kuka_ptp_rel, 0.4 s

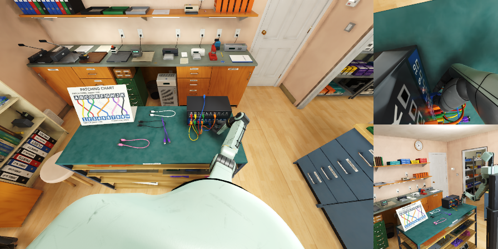R joints 1 35 59 40 -95 115, 716 177 919, 22 94 -26, -32 -18 -93, 0, tips 13 52 146, 21 75 150, 8 54 76, -14 52 68. Torso joints 703. Base. Head 30 52. Camera 93 35 1677, 53 31 -79, 50 -87 0

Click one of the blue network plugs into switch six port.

PTP_REL {A1 0.04, A2 -0.03, A3 0.12, A4 0.13, A5 -0.04, A6 0.29}
